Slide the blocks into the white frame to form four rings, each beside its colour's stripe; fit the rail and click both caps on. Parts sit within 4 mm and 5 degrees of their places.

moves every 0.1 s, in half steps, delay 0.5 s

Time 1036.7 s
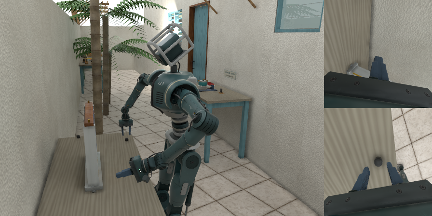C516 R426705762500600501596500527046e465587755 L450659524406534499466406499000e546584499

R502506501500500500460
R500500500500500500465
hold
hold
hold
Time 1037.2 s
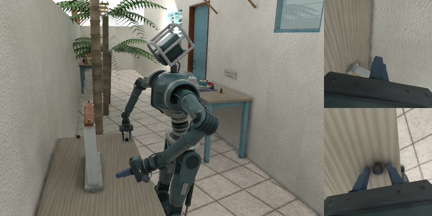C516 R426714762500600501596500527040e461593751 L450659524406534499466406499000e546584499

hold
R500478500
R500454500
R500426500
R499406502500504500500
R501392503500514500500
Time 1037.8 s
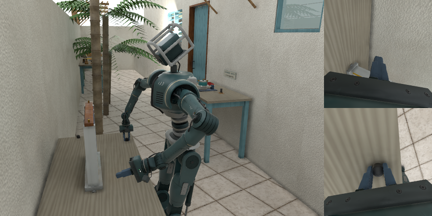C516 R426714762500600500596500527026e461593751 L450659524406534499466406499000e546584499

R502384504498524499500
R503382507498528499500
R502382508500530500500
R502382508500530500500
R505382508500530500500
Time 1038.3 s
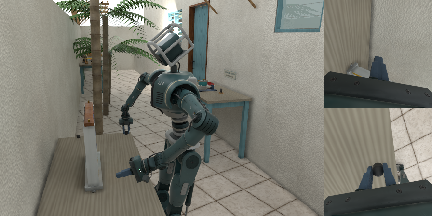C516 R426693763500600501597500522026e475581759 L450659524406534499466406499000e546584499

R505382508500530500500
R502384508500530500500e540496500
R503386507498528499500
R503394507498524499500
R503416507499516497500
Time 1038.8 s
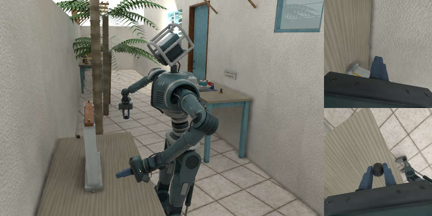C516 R427660765499600501600501495026e496573763 L450659524406534499466406499000e546584499

R501442503
R500470500
R500492500500500500500
hold
hold
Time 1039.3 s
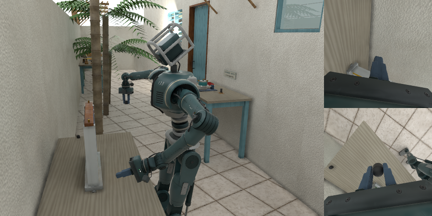C516 R428631767500600500596500472026e504572762 L450659524406534499466406499000e546584499

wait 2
Re502514501
Re499526502
Re499528502
Re499526502
Re497528501 Le498500499
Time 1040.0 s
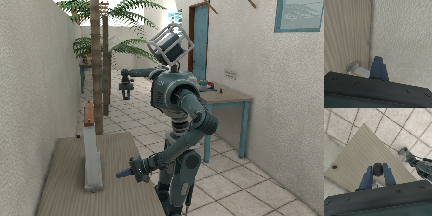C516 R428627767500600500596500471026e504571762 L450659524406534499466406499000e546584499

R498498499e498530499
Re498526499
hold
hold
R500500500
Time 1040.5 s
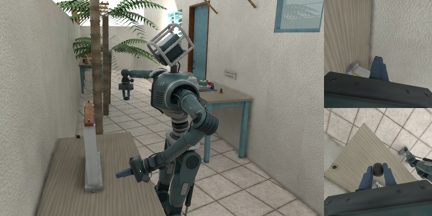C516 R429627767500600500596500471026e504577762 L450659524406534499466406499000e546584499

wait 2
R497496472
R493492441
R489488410500496500500e483502501
R484484390500494500500e473500502
R485484382498492499500e461496501
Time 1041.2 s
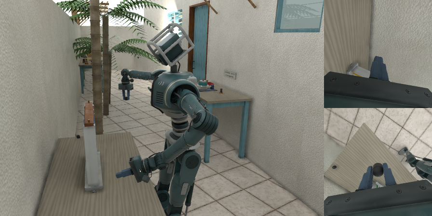C516 R428627767500600500596500471026e503582762 L450659524406534499466406499000e546584499

R485484379498490499500e446492499
R483484381498488499500
R483482381497488501500
R485484379497488501500
R485484379500488500500
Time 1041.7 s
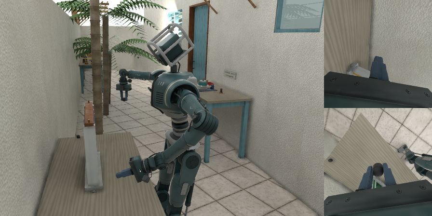C516 R425624745500600501597500474026e496581763 L450659524406534499466406499000e546584499

R483484381500488500500
R483484381497488501500
R483482381497486501500
R483482381498486499500e400470437
R483484381498488499500
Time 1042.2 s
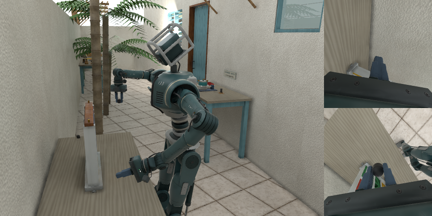C516 R421619712500600500599500485026e475577759 L450659524406534499466406499000e546584499

R483484381499488502500
R483484381499488502500
R483484381500488500500
R483484381498486499500
R483482381497486501500e449476394
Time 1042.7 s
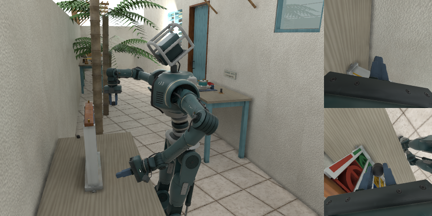C516 R417615682500600500600500497026e452571747 L450659524406534499466406499000e546584499

R483482381499488502500e458476391
R483482381499488502500e467480384
R483484381499486502500
R482484379499486502500
R482482379497488501500
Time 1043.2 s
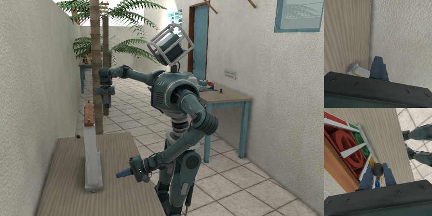C516 R413610645501600500600499510026e428564715 L450659524406534499466406499000e546584499

R482482379497490501500
R482484382499492502500
R483484389
R485486412499498502500
R488490440
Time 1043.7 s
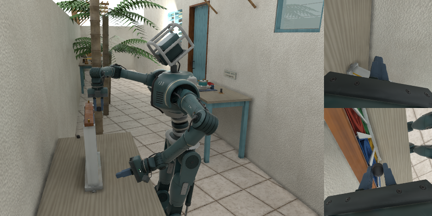C516 R409605612500600501598499522026e422560681 L450659524406534499466406499000e546584499

R491494473
R494498494
hold
hold
R497512512
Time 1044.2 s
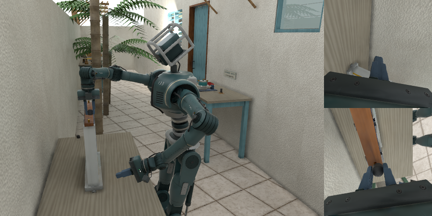C516 R405601583501600500596499527026e430559652 L450659524406534499466406499000e546584499

R495522523
R493526522
R496524514
R498522506
R500520500
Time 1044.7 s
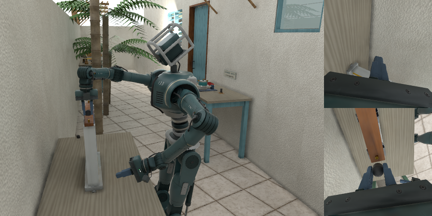C516 R405601581500600500596500527026e430559652 L450659524406534499466406499000e546584499

R500520500
R500520500
R499514502
R499506502
hold
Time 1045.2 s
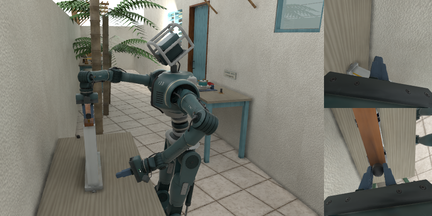C516 R403608585500600500596500527026e428562656 L450659524406534499466406499000e546584499

hold
R499506502
R499514502
hold
hold
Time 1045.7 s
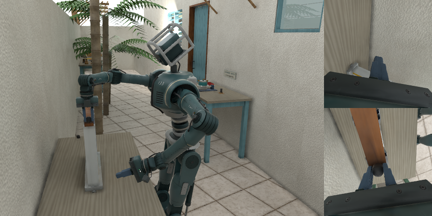C516 R403611585500600500596500527026e427563656 L450659524406534499466406499000e546584499

hold
R499520502
R499528502
R501528503
hold
hold
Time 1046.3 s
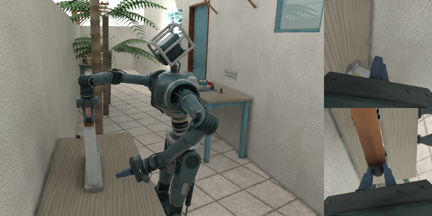C516 R403612585500600499596500526026e427564656 L450659524406534499466406499000e546584499

R499512502501500498500
R499500502500500500500
R500498500
hold
hold
hold
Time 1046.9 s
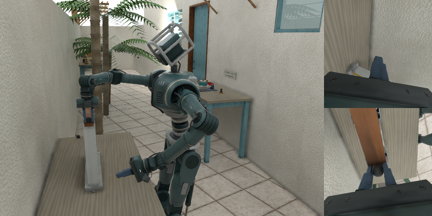C516 R403612585499600499596501526026e427564657 L450659524406534499466406499000e545584499

R499496502499500502520
hold
hold
R501500498
hold
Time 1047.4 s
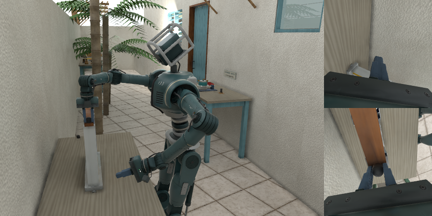C516 R403612585500600499597501526026e427564657 L450659524406534499466406499000e546584499

hold
R500496500
R500476500
R502454501
R504452512
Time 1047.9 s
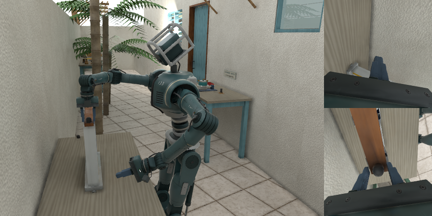C516 R403611585499600498597502526046e427563657 L450659524406534499466406499000e546584499

R508464531
R518488561
R527510588
R532526606501502498500
R535532612
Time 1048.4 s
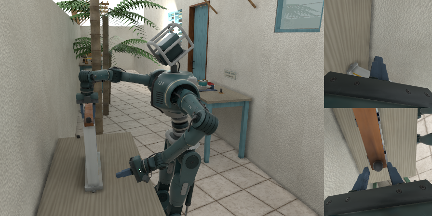C516 R404604586499600498596502526046e428560658 L450659524406534499466406499000e546584499

R538534616501504498500
R537534618
R537536618501504498500
R538536616501504498500
R538534616501506498500
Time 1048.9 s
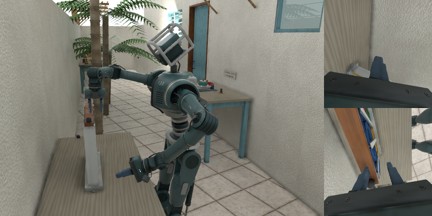C516 R411606610499600498597502525046e422560684 L450659524406534499466406499000e546584499

R538534616
R538534616501504498500
R538534616501504498500
R536536615501506498500
R536534615
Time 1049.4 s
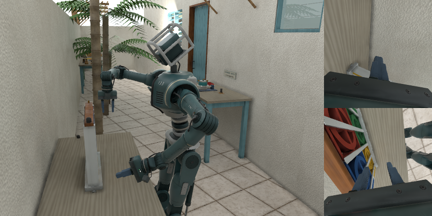C516 R421615642498600498598502521046e428566717 L450659524406534499466406499000e546584499

R536532615503504499500
R536532615503504499500
R536534615501504498500
R536534615501506498500
R536532615e649516526
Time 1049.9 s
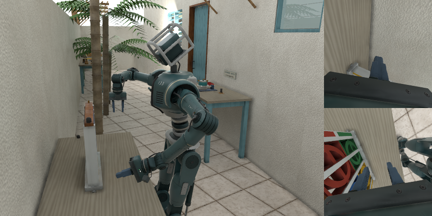C516 R430625674499600498599501517046e452574747 L450659524406534499466406499000e546584499

R537532613502504501500e644516508
R535532612502506501500e631510495
R534532614501506498500e613502486
R535532617501504498500e598500479
R535532617503504499500e585496478
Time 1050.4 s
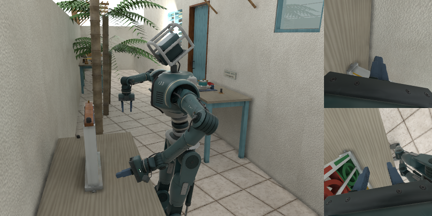C516 R439633703500600499599501513046e483577761 L450659524406534499466406499000e546584499

R534532614502504501500e564498477
R534532614502504501500e553500479
R534532614501504498500e540498485
R536534615501504498500e524504489
R534532614502504501500e514506492
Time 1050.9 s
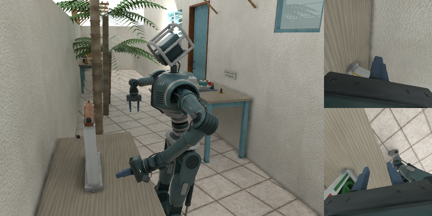C516 R450643738500600499600500508046e522579759 L450659524406534499466406499000e546584499

R536532615502504501500e501508498
R536532615501504498500e493510503
R533532613e484516506
R531532612503502499500e475518510
R530530606e466518512
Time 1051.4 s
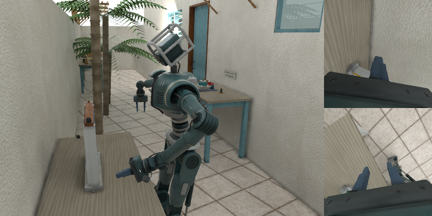C516 R460653770500600499600500504046e532580755 L450659524406534499466406500000e546584499

R522524585e467520510
R515516559e474514507
R505508529e485506505
hold
hold
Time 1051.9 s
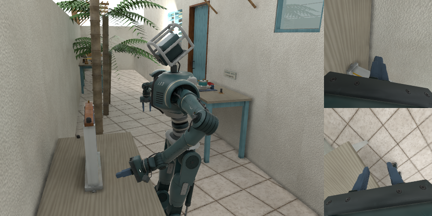C516 R470662801500600499600500501046e526585757 L450659524406534499466406500000e546584499

hold
hold
R500500500
B499499501
B497497504
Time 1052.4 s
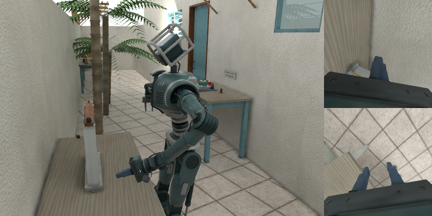C516 R472664809500600500600500501046e523586758 L450659524406534499466406499000e546584499

B494495509
B491491515
B488488520
B486485524
B483483528
B480480533
B477477537
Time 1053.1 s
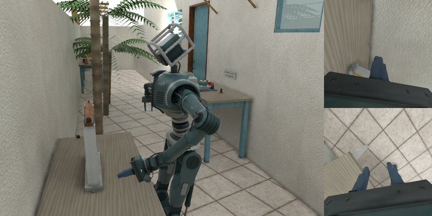C516 R469664810500600500600500503046e521586761 L453659524406534497466406499000e551584503

B475474541
B473472545
B471470549
B470468552
B468466554
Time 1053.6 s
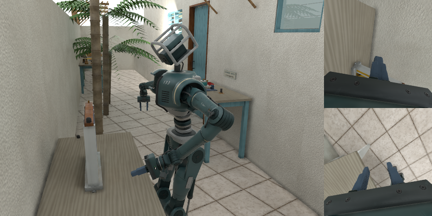C516 R457664814500600500599500514046e513586772 L472659529407534487466406495000e572584519

B466464557
B465462559
B464461561
B463461562
B463460564
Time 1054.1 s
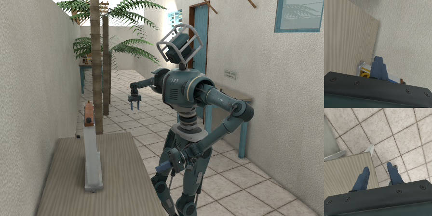C516 R434664819500600500595500532046e497586789 L502659542411534470468406489000e603584552

B463459565
B462459565
B462459564
B462459564
B463459564
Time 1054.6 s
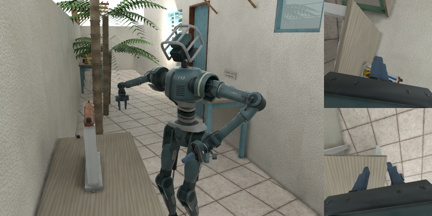C516 R405664820500600500585500553046e473586804 L535659565420534450471406482000e632584599

B463460563
B464462561
B465463559
B466464557
B468466555
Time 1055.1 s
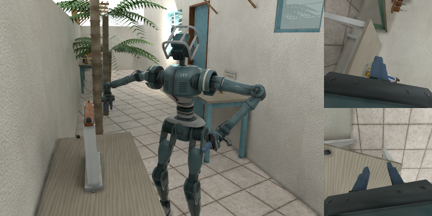C516 R375664812500600500569500572046e444586814 L564659598435534432477406475000e650584655

B470468552
B471470548
B473472545
B475474541
B478477537
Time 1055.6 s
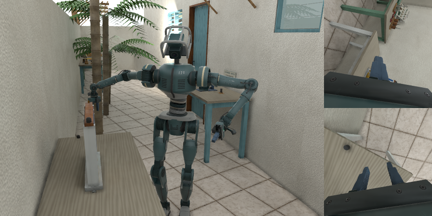C516 R349664799500600500550500586046e417586817 L583659634452534419483406471000e653584709

B480480533
B482482529
B485485524
B488488519
B491491515
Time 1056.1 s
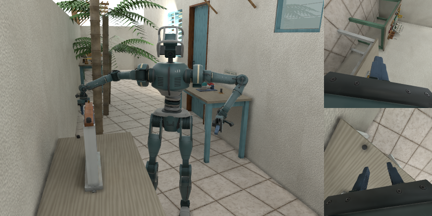C516 R334664787500600500536500593046e400586815 L591659662466534412488406468000e649584741

B494494510
B497498505
hold
hold
hold
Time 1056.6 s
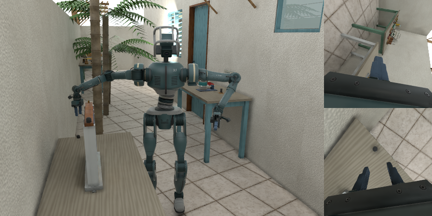C516 R324664777500600500525500597046e386586812 L593659681476534409492406467000e642584768

hold
hold
hold
L500502500
R500508500e500508500 L500508500e500508500
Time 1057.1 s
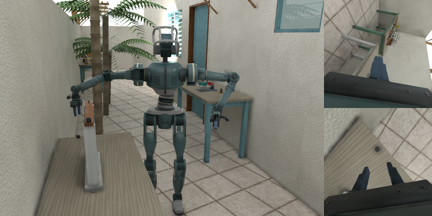C516 R323664775500600500524500597046e385586812 L594659683477534409492406467000e642584769

R500522500e500522500 L500522500e500522500
R500536500e500536500 L500536500e500536500
R500546500e498542499 L500546500e500544500
R500554500e499548497 L500554500e499550497
R500546500e499542497 L500546500e499544497
R500534500e500534500 L500534500e500534500
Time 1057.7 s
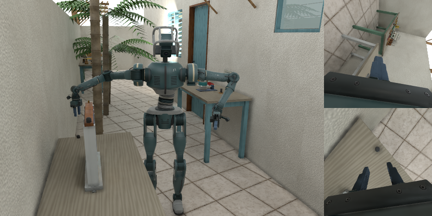C516 R323665775500600500524500597046e385589812 L594660683477534409492406467000e642587769

R500532500e500532500 L500530500e500532500
R500532500e500534500 L500532500e500532500
R500532500e500532500 L500532500e500532500
R500534500e500532500 L500534500e500534500
R500534500e500534500 L500534500e500536500
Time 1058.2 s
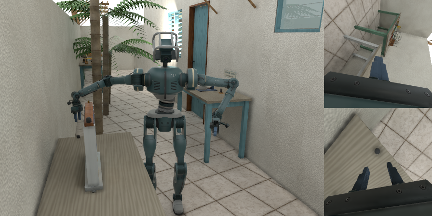C516 R323678775500600500524500597046e385600812 L594673683477534409492406467000e641599769

R500534500e500536500 L500536500e500536500
R500534500e500534500 L500534500e500534500
R500532500e500534500 L500532500e500532500
R500526500e501532503 L500526500e501528503
R500516500e501524503 L500516500e501520506
